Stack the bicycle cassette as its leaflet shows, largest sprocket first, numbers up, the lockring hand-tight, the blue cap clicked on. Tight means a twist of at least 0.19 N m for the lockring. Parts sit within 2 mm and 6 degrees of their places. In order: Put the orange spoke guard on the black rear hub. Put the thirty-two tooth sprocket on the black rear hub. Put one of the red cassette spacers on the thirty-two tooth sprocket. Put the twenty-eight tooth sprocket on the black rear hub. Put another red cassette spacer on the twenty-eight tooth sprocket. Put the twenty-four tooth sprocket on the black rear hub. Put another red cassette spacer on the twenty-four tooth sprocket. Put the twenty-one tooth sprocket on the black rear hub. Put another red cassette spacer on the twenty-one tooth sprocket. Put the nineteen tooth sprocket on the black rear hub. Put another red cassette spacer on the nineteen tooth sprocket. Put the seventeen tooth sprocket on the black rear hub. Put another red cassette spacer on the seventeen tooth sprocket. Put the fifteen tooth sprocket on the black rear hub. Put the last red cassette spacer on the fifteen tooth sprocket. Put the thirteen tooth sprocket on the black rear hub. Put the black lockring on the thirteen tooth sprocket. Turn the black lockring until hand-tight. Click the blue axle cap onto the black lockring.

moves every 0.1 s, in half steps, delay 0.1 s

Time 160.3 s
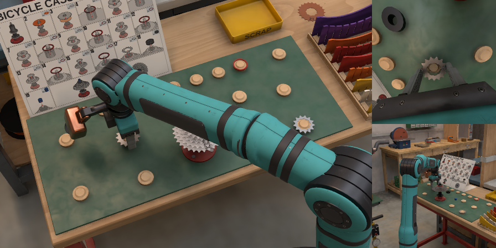C557 R453780426500600500536500407059

R510380499
R521372497
R544378491
R568390488
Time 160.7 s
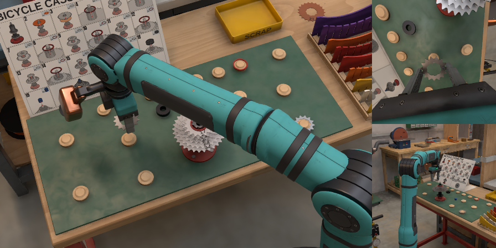C557 R455761426500600500536500407059

R598416483
R616440481
R629466480
R631480479
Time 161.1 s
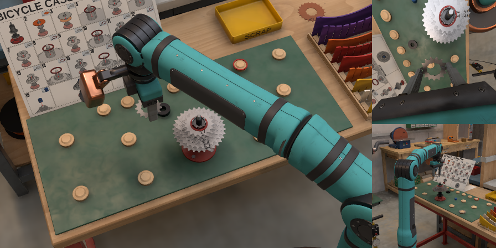C557 R473747423499600500536500407059

R629490480
R619498480
R589520485
R556542492
